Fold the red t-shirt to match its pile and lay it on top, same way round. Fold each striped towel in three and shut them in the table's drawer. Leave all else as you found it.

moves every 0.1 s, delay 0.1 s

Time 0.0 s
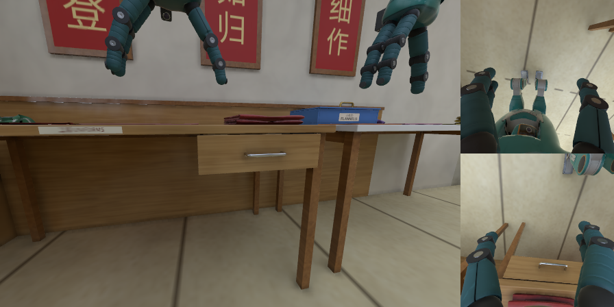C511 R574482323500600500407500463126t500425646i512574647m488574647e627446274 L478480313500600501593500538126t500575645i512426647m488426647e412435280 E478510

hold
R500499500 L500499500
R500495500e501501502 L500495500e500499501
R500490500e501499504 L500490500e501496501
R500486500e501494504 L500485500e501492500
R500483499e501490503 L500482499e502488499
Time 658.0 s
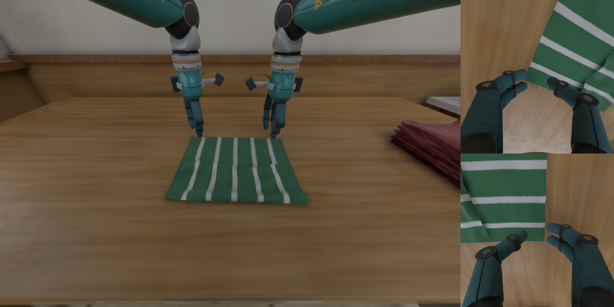C539 R532554346500600502504498600031t500475645i512524647m488524646e571480283 L476552348500600501530501405032t500525645i512476647m488476646e436473287 E500538

R500503504 L501505505500516501500
R500503504 L501505504500516501500
R500503504 L501504504499515500500
R501503504499500500500 L501504504499514500500
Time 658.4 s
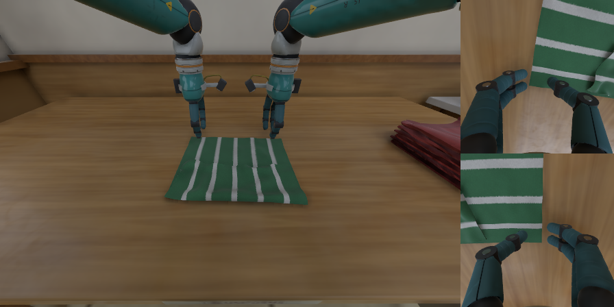C539 R532555348500600501504499600031t500475645i512524647m488524646e568481284 L476555350500600501506501400032t500525645i512476647m488476646e440476287 E500538

R500502502 L501503503500509500500
R500500501500500500500
R500499500
hold
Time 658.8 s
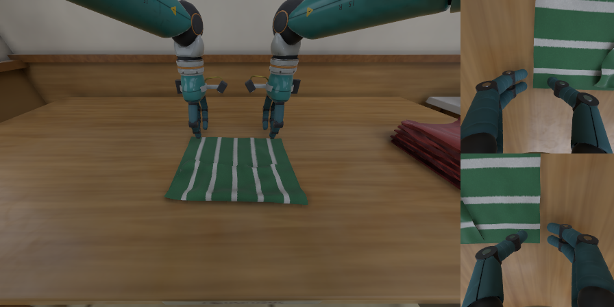C539 R532556348500600500504500600031t500475645i512524647m488524646e566482284 L477555351500600500496500400032t500525645i512476647m488476646e444478286 E500538

hold
hold
R500501500 L500501500
R500502500
hold
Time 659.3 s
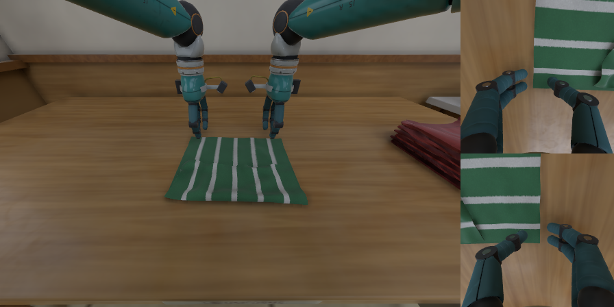C539 R532556348500600500504500600031t500475645i512524647m488524646e566482284 L477556351500600500496500400032t500525645i512476647m488476646e444478286 E500538

hold
hold
R501502499 L500502500
R501504499 L499505499
R501507498 L499508498
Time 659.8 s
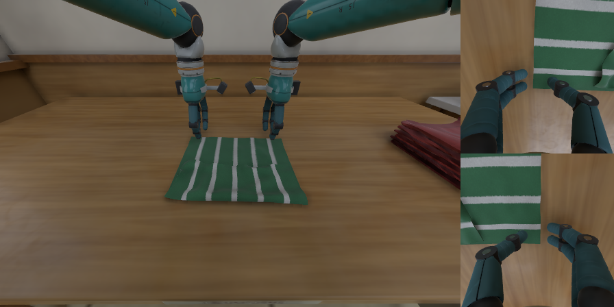C539 R532557348500600500504500600031t500475645i512524647m488524646e566482284 L477556351500600500496500400032t500525645i512476647m488476646e444478286 E500538

R501508497 L498508498
R501508497 L499507499
R501506498 L499506499
R500504499
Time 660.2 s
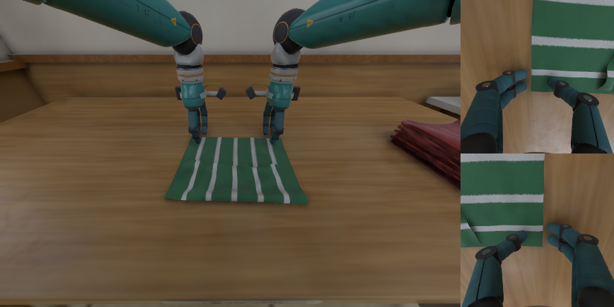C539 R533560347500600500504500600031t500475645i512524647m488524646e567484283 L476559350500600500496500400032t500525645i512476647m488476646e444480286 E500538

hold
R500500500
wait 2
R500501500 L500501500
R500502500 L500503500
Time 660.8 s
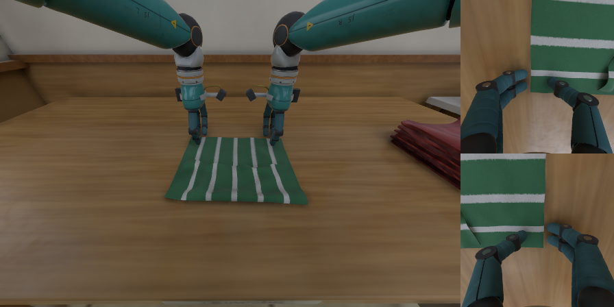C539 R533561347500600500504500600031t500475645i512524647m488524646e567484283 L476560350500600500496500400032t500525645i512476647m488476646e443480286 E500538

R500503500 L500504500
R500503501
R500504501
Rt500499501
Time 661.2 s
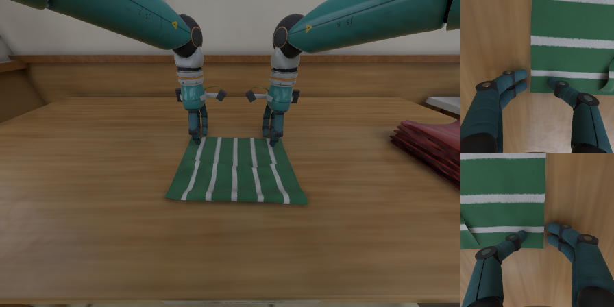C539 R533562347500600500504500600031t500475645i512523647m488524646e566485283 L476560350500600500496500400032t500525645i512476646m488476646e444481286 E500538

hold
Ri500501500
Rm500500501 Lt500501501m500501501
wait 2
Rt500504500i500496500m500495500 Lt500495500i500505500m500505500
R500503500t500505500 L500503500m500506500
R500502500i500495500m500495500 Lt500495500
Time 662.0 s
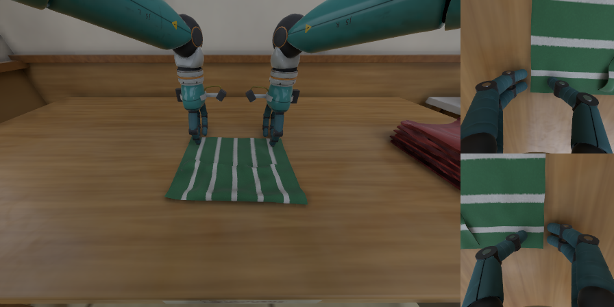C539 R533562347500600500504500600031t500475645i512524646m488523647e566485284 L476560350500600501496501400031t500525646i512477646m488476647e444481286 E500538

Rt500505500i500495500m500495500 L500502500t500495500i500505500m500506500
Rt500504500i500495500m500495500 Lt500495500i500505500m500505500
Rt500504500i500495500m500495500 Lt500495500m500505500
Rt500504500i500495500m500495500 Lt500495500i500505500m500505500
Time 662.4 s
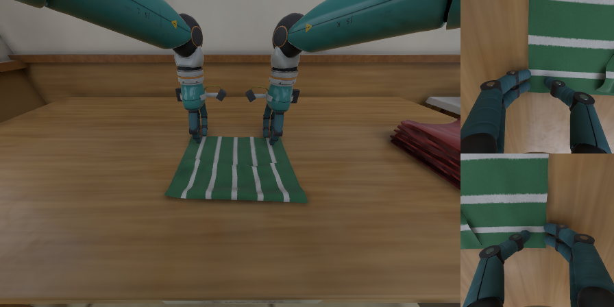C539 R533561347500600500504500600020t500481645i512518646m488518647e566485283 L476560350500600500496500400019t500519645i512483647m488482647e444480286 E500538

Rt500504500i500495500m500495500 Lt500495500i500505500m500505500
Rt500504500i500495500m500495500 Lt500495500i500505500m500505500
Rt500504500i500495500m500495500 Lt500495500i500505500m500505500
R500503501t500504500i500495500m500495500 L499503501t500496500i500505500m500505500
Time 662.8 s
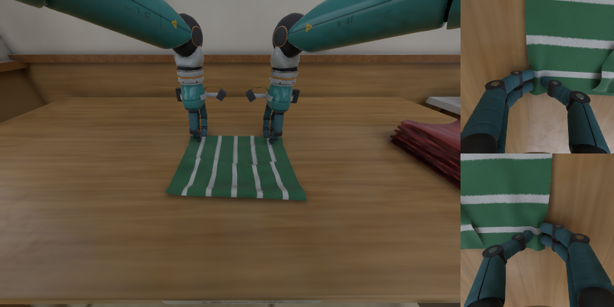C539 R533561347500600500504500600010t500485645i512512647m488513647e567485283 L476560350500600500496500400008t500513645i512488647m488487647e444480286 E500538

Rt500504500i500495500m500495500 Lt500496500i500505500m500505500
Rt500504500i500495500m500495500 L500504500t500496500i500505500m500505500
R500504500t500504501i500495500m500495500 Lt500496500i500505500m500506500
Rt500504501i500495500m500495500 Lt500496500i500505500m500506500
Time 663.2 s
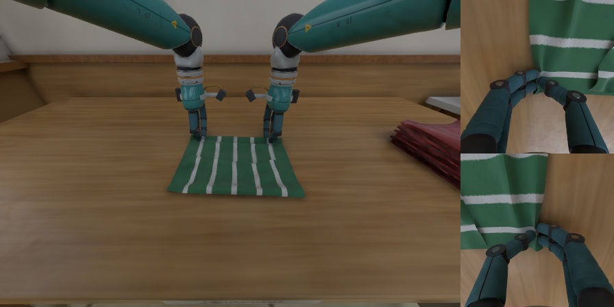C539 R533561347500600500504500600001t500489645i512507647m488507647e566485283 L476560350500600501496501400000t500508645i512493647m488493647e444480286 E500538

Rt500499500i500494499m500494499 Lt500499500i500506499m500506499
Rt500506498i500494498m500495498 Lt500494497i500506497m500506497
Rt500516492i500486493m500487493 Lt500483491i500514493m500514493
R500504499t500526486i500480489m500480489 L500504499t500474484i500521488m500521488
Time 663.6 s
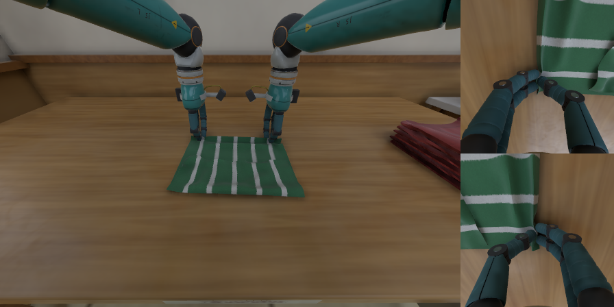C539 R533561347500600500504500600000t500490646i512505648m488504647e566485283 L476560350500600501496501400000t500508646i512495648m488495648e444480286 E500538

R501503500t500528484i500478488m500478488 Lt500472483i500522487m500522487
Lt500473484i500522488m500522488
Ri500478488
L500502500
hold
L500503500
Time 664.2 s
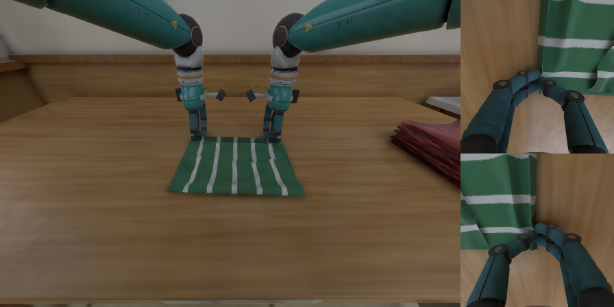C539 R532561347499600500504500600000t500491645i512505647m488504647e566485283 L476560350500600501496501400000t500506645i512496647m488496647e444480286 E500538

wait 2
R501500499 L500500499
R501497497 L499497497499500500500
R501494497500500499500 L499494496
R500492496 L499492496
R500492494 L499492495
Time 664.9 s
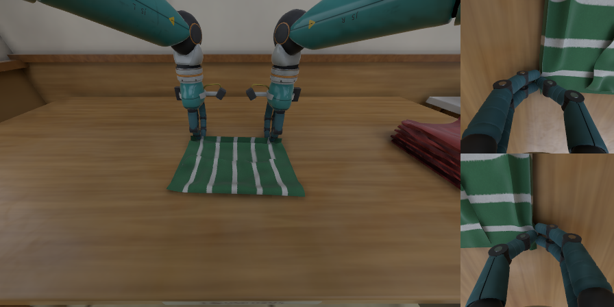C539 R533560346500600501504499600000t500491645i512505647m488504647e568483283 L476559349500600500496500400000t500506645i512496647m488496647e441479286 E500538

R501492494499500500500 L499492494
R501492494 L500491493
R500491492 L499491493
R500491491500500499500 L499491492500501500500
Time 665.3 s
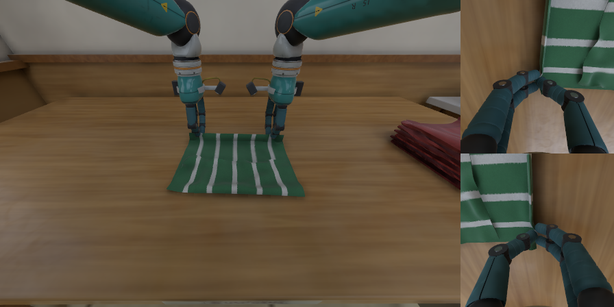C539 R532556344500600500504500600000t500492645i512505647m488504647e572481283 L476555347500600500496500400000t500506645i512496647m488496647e437475287 E500538

R500490490501500499500 L499490490501501500500
R501490488501500500500 L499490488502500500500
R500489487502500500500 L498490487
R500490486502500500500 L498490486502500500500
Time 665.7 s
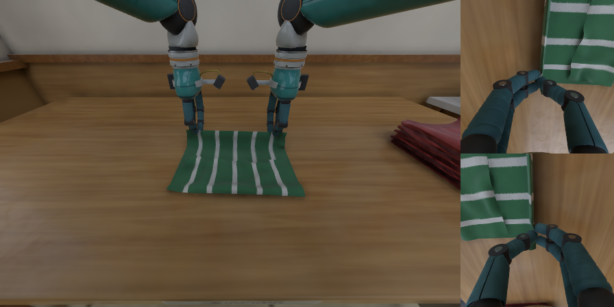C539 R532551340501600502504498600000t500492645i512505647m488504647e578478282 L476550342500600502495502400000t500506645i512496647m488496647e430470287 E500538

R500491485502500500500 L499491485503500500500
R501494484502500500500 L499494484503500500500
R501496483503500500500 L498496484502500500500
R500499482503500500500 L498498483503500500500
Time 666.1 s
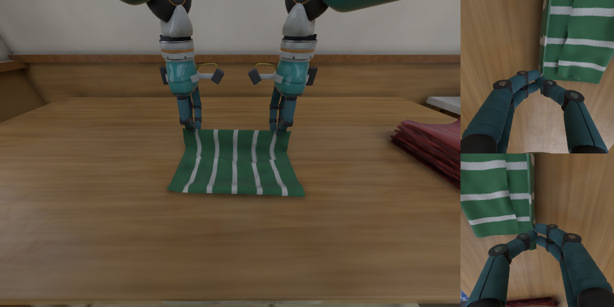C539 R532547334501600506504494600000t500492645i512505647m488504647e585476281 L475546336500600506496506400000t500506645i512496647m488496647e422464286 E500538

R500499481503500500500 L498499482503500500500
R501500480503500500500 L498500481503500500500
R501501481504500500500 L499500481504500500500
R501502482503500500500 L498500482504500500500
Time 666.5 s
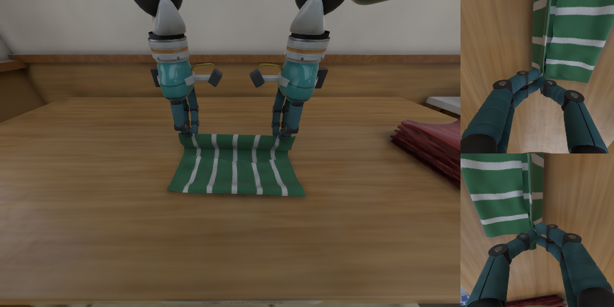C539 R531546326501599512504488599000t500492645i512505647m488504647e591474278 L475545329500599511495511401000t500506645i512496647m488496647e416461284 E500538

R501502482503500500500 L498501483503500500500
R501504483503500500500 L499504484503500500500
R501507484504500500500 L498506485504500501500
R501509485504500500500 L498508486504500501500
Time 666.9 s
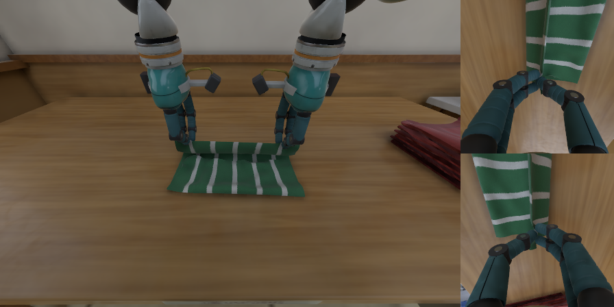C539 R531546319501599517504483598000t500492645i512505647m488504647e595474276 L475546321501599517495517402000t500506645i512496647m488496647e412459282 E500538

R501510486503500500500 L499510487504500500500
R502510488503500500500 L498511488503499500500e499501500
R502510490503500500500 L498510490503499501500
R502510491502500500500 L499509492502500501500
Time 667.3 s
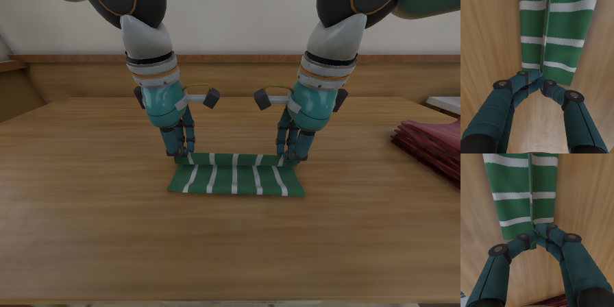C539 R531550313500597523504477597000t500492645i512505647m488503647e598476274 L474549316501597522496522403000t500506645i512496647m488496647e411459282 E500538

R502510492 L499509492502500500500
R501509493501500499500 L499509494
R501508494502500499500 L498508495501500500500
R501508496 L498508496501500501500
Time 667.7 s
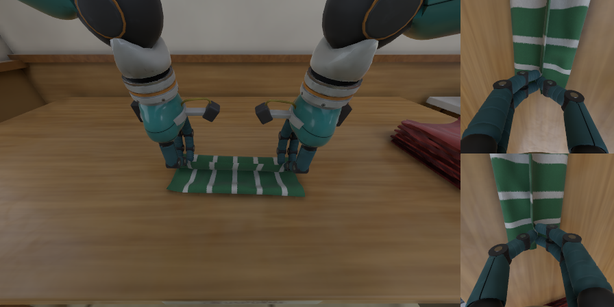C539 R531553310500597526503474597000t500492645i512505647m488503647e599479273 L474552312501597526496526403000t500506645i512496647m488496647e410460282 E500538

R502508497501500500500 L499507497501500501500
R502505498 L499505498
hold
hold
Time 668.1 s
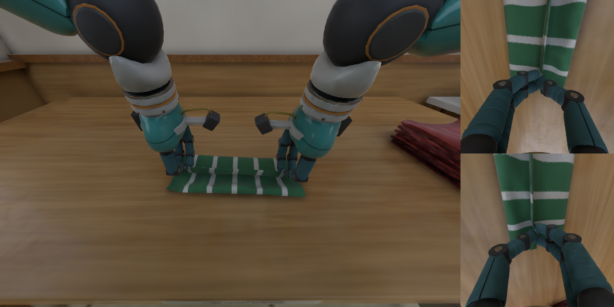C539 R531556308500596527503473596000t500492645i512505647m488503647e599480273 L474555311500596527496527404000t500506645i512496647m488496647e410462282 E500538

L498501500500500500500
hold
R500500500500500500500 L500500500
hold
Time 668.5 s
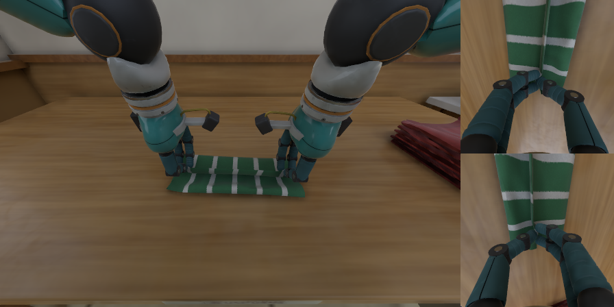C539 R531556308500596528503472596000t500492645i512505647m488503647e599480273 L474555311501596527496527404000t500506645i512496647m488496647e410462282 E500538

hold
hold
R500500500 L500500500
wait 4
Rt500522487i500482490m500483491 Lt500479487i500518490m500517490
Rt500508494i500496495m500497496 Lt500494495i500503496m500503496
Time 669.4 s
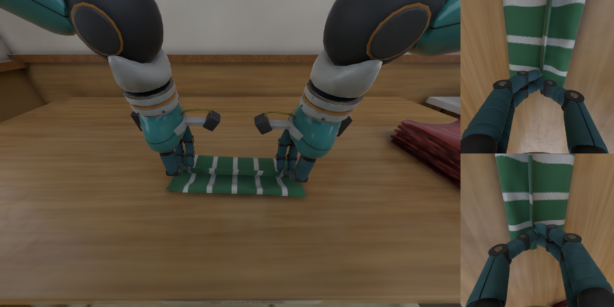C539 R530555308500596528503472596000t500492645i512505647m488503647e599480273 L475554311500596527496527404000t500506645i512496647m488496647e411462282 E500538

Rt500492500i500511499m500512500 Lt500510500i500489500m500489500
Rt500487501i500515500m500516500 Lt500515501i500484500m500485500
Rt500485502i500516501m500517501 Lt500517502i500483501m500483501
Rt500491501i500509501m500510501 Lt500510501i500490501m500490501
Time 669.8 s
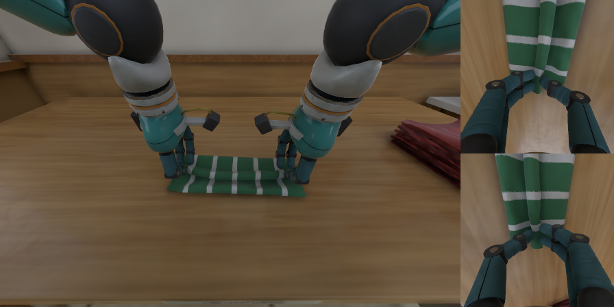C539 R530555308500596528503472596013t500484645i512515646m488514646e599480273 L474555311500596527496527404013t500516645i512486646m488486646e410462282 E500538

Rt500497500m500504500 Lt500503500i500497500m500496500
hold
Rt500501500m500499500
hold
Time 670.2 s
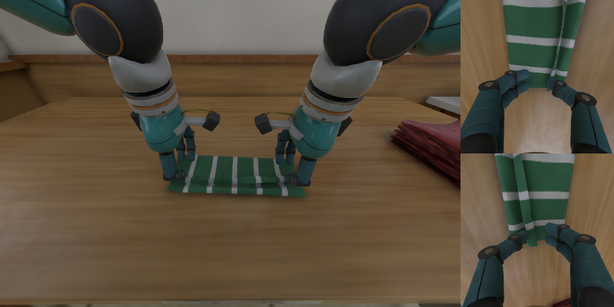C539 R530555308500596528503472596024t500479646i512520647m488520647e599480273 L474555311500596527496527404025t500522645i512480646m488480646e410462282 E500538

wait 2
R500501500499500500500 L500501500499500500500
R501503500497501500500 L499504500498500500500
R501504499496501500500 L499505499496500500500
R500503498495501500500 L499503498495500500500
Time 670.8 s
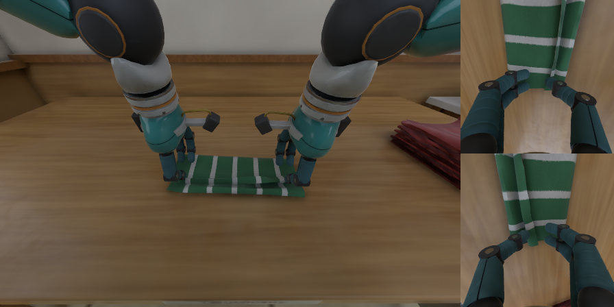C539 R531556308500597525504475597024t500479646i512520647m488520647e599480273 L474556311500597525496525403025t500522645i512480646m488480646e411462282 E500538

R500501497494500500500 L500501497494500500500
R500501497493500500500 L500501496494500500500
R500501495492500499500 L500501495493500500500
R500501494492500499500 L500501494492500500500
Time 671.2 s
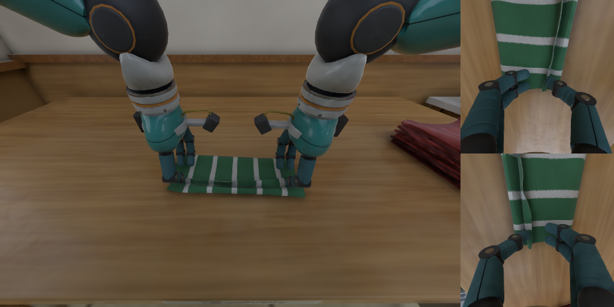C539 R531557306500599516505484599024t500479646i512520647m488520647e598480274 L474556309500599516496516401025t500522645i512480646m488480646e411462282 E500538

R500501493492500500500 L500501493492500500500
R501501492491500500500 L500501492491500500500
R501500491491500500500 L500500491491500500500
R500499491491500500500 L500500491491500500500
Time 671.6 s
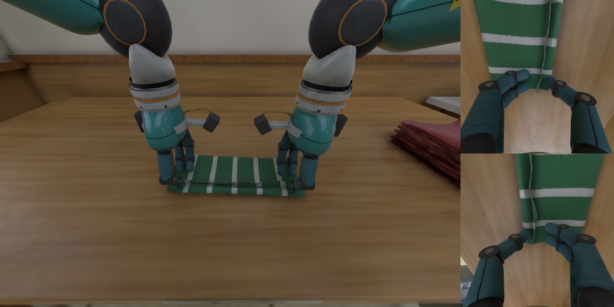C539 R531558303501600503505497600024t500479646i512520647m488520647e597481274 L474557305500600503496503400025t500522645i512480646m488480646e411463283 E500538

R500499489491500500500 L500499489491500500500
R500500489492500500500 L500499489492500500500
R500499489493500500500 L500499489493500500500
R500498490494500500500 L500498490495500500500
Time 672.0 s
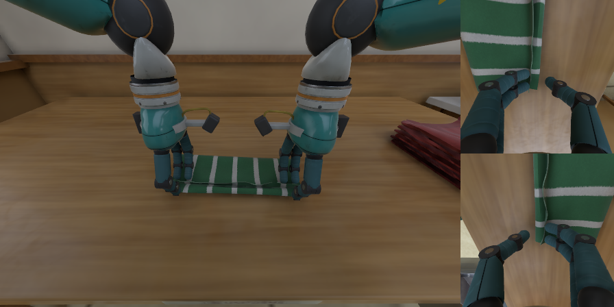C539 R531557298500600491505509599024t500479646i512520647m488520647e596481275 L474556301500600491496491400025t500522645i512480646m488480646e411465283 E500538

R500495490 L500494491
R501490491500500500500 L500490492
R501486492502500500500 L500487492501500500500
R500487494 L500487493502500500500
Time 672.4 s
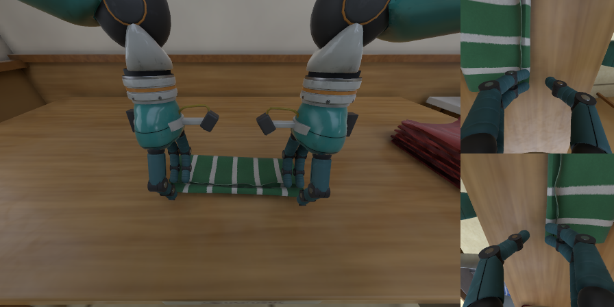C539 R531554294500599488505512599024t500479646i512520647m488520647e597480274 L474553297500599488496488401025t500522645i512480646m488480646e410464282 E500538

R500491496501500499500 L500491496
L500496499
R500499500500500500500
hold
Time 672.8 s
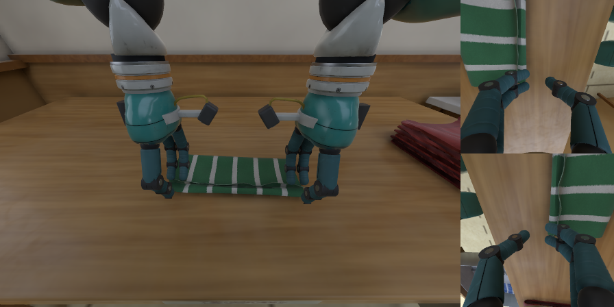C539 R531551292501599489505511599024t500479646i512520647m488520647e598478274 L474550295500599490496490401025t500522645i512480646m488480646e409461282 E500538

hold
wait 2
R500498500 L500498500
hold
hold
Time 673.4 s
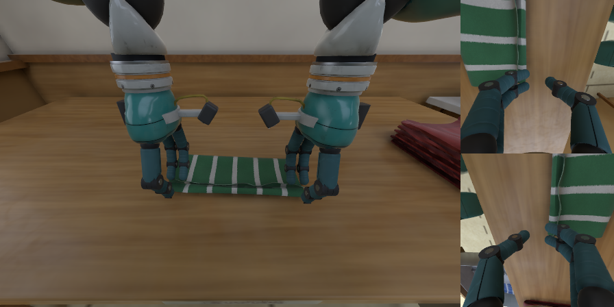C539 R531551292500599489505511599024t500479646i512520647m488520647e598478274 L474550295500599490496490401025t500522645i512480646m488480646e409461282 E500538

R500500500 L500500500
hold
Rt500498500i500501500m500502500 Lt500502500i500498500m500498500
R500500502501500500500t500494500i500506500m500507500 L500500502501500500500t500506500i500494500m500494500
R499500505502500500500t500494500 L501500505502500500500
R499501508503500500500 L501501508503500500500
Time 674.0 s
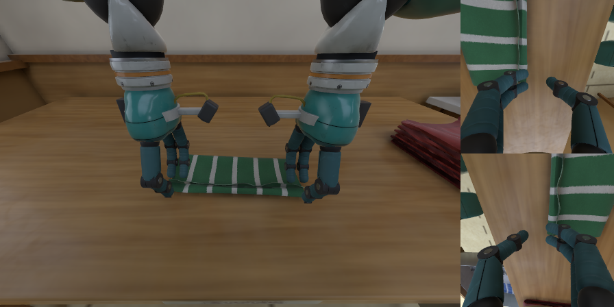C539 R531550293500599490505510599030t500476646i512523647m488523647e598477274 L474550296500600491496491401031t500525645i512477647m488477646e409460282 E500538

R499502509504499500500 L501502509504500500500e504497501
R499504509505499500500 L500504509505500500500
R499505509506500501500 L501505509506500500500
R499507508506500501500 L500508507505500500500
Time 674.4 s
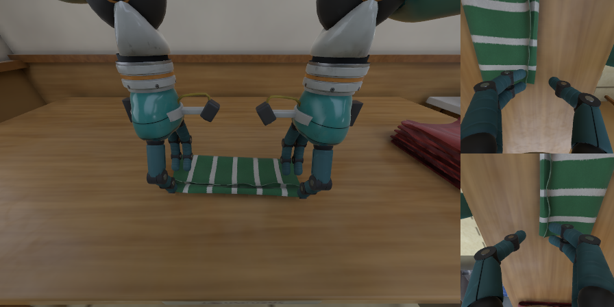C539 R530552297500600496504504600036t500473646i512526647m488527647e598478274 L474551300500600497496497400037t500527645i512474647m488474646e410460282 E500538

R499508506506500500500 L501508506505500500500
R498511505505500500500 L501510504505500500500
R499513503504500500500 L501512503504500500500
R499513502503500500500 L500513502503500500500
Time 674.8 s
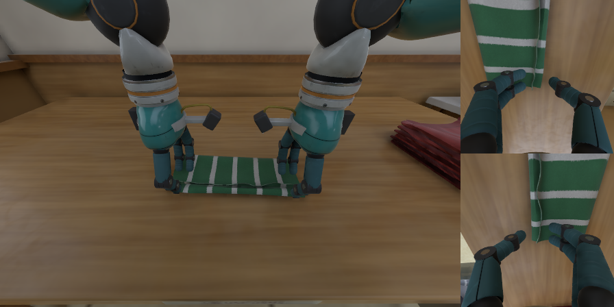C539 R530556300500600504504496600037t500473646i512526647m488527647e598479274 L475555302500600504496504400037t500527645i512474647m488474646e411461282 E500538

R499511501 L500511501502500500500
R499507501501500500500 L500507500
L500503500501500500500
R500501500
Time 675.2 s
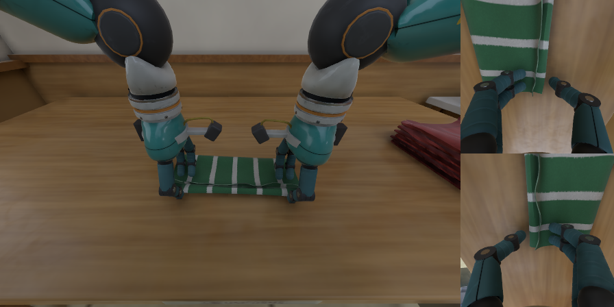C539 R529559300500600507504493600037t500473646i512526647m488527647e597482274 L475559303500600507496507400037t500527645i512474647m488474646e412464283 E500538

hold
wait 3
R500501500 L500501500
R500502500 L500502500
R500503500 L500503500
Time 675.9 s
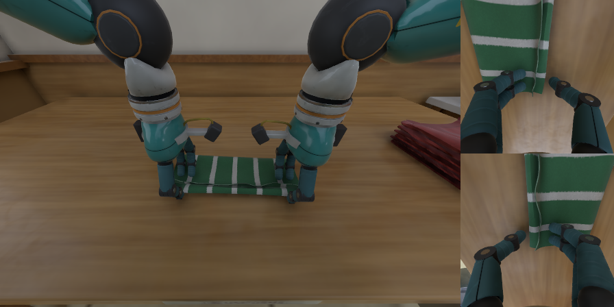C539 R529560300500600507504493600037t500473646i512526647m488527647e597482274 L475559303500600507496507400037t500527645i512474647m488474646e412464283 E500538

R500503501 L500503501
R500503501
R500503500 L500502500
R500503500 L500503500
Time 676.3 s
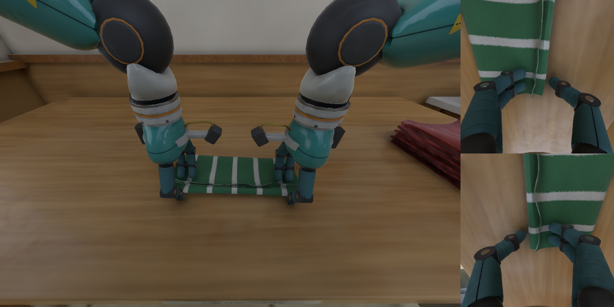C539 R529561301500600507504493600037t500473646i512526647m488526647e597483274 L475560303500600507496507400037t500527645i512474647m488474646e412465283 E500538

L500503500
R500503500t500499500
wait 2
Rt500504501i500495500m500495500 L500503501t500496500i500505500m500504500
R500503502 L500502502
